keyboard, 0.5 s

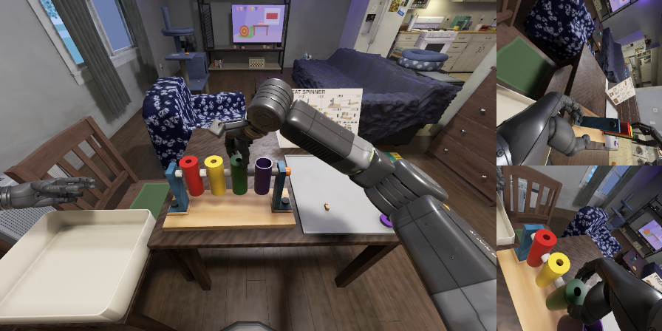R -28 330 394, 0 100 0, -53 0 85, 44, tips 14 16 124, 24 75 125, 7 75 125, -10 43 55, -22 42 50. L -469 379 335, 100 0 1, 1 -57 -82, 34, tips 15 -22 124, 23 -72 126, 6 -72 125, -10 -40 66, -21 -39 59. Base. Head 0 36. Camera 579, 0 67 74, 100 0 0

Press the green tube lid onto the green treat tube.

R> f1 s1 x15 thumb -1 2 -1 index 1 -1 0 middle -1 -2 -1 L> s1 x1
